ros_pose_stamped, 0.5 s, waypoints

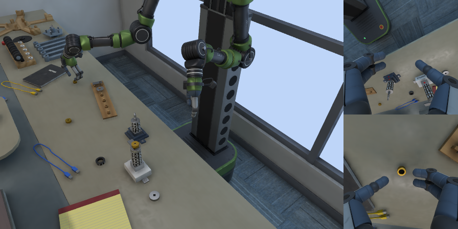R 566 -446 32, 0 0 -100, -34 94 0, 46, tips 0 -32 129, 12 31 130, -12 31 130. L 323 301 172, 0 0 -100, 56 83 0, 61, tips 0 39 138, 12 -39 139, -12 -38 139. Base. Camera 908 947 848, -46 -62 -63, -81 59 1
right_pose: {position: {x: 0.5663, y: -0.4460, z: 0.0320}, orientation: {x: 0.175, y: -0.985, z: -0.001, w: 0.001}}
right_gripper: {position: 0.0458}
right_thumb: {thumb_x: 0.0000, thumb_y: -0.0320, thumb_z: 0.1293}
right_index: {index_x: 0.0115, index_y: 0.0307, index_z: 0.1304}
right_middle: {middle_x: -0.0115, middle_y: 0.0311, middle_z: 0.1304}
left_pose: {position: {x: 0.3227, y: 0.3005, z: 0.1722}, orientation: {x: 0.290, y: 0.957, z: -0.001, w: 0.001}}
left_gripper: {position: 0.0605}
left_thumb: {thumb_x: 0.0000, thumb_y: 0.0392, thumb_z: 0.1380}
left_index: {index_x: 0.0115, index_y: -0.0385, index_z: 0.1394}
left_middle: {middle_x: -0.0115, middle_y: -0.0384, middle_z: 0.1388}
base: {forward: 0.0000, left: 0.0000, turn_left: 0.000}

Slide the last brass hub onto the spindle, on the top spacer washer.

right_pose: {position: {x: 0.5662, y: -0.4456, z: 0.0077}, orientation: {x: 0.175, y: -0.985, z: -0.001, w: 0.001}}
right_gripper: {position: 0.0323}
right_thumb: {thumb_x: 0.0000, thumb_y: -0.0243, thumb_z: 0.1294}
right_index: {index_x: 0.0115, index_y: 0.0231, index_z: 0.1303}
right_middle: {middle_x: -0.0115, middle_y: 0.0235, middle_z: 0.1304}
left_pose: {position: {x: 0.3229, y: 0.3007, z: 0.1720}, orientation: {x: 0.290, y: 0.957, z: -0.001, w: 0.001}}
left_gripper: {position: 0.0609}
left_thumb: {thumb_x: 0.0000, thumb_y: 0.0396, thumb_z: 0.1388}
left_index: {index_x: 0.0115, index_y: -0.0388, index_z: 0.1389}
left_middle: {middle_x: -0.0115, middle_y: -0.0378, middle_z: 0.1387}
base: {forward: -0.0001, left: 0.0001, turn_left: 0.000}
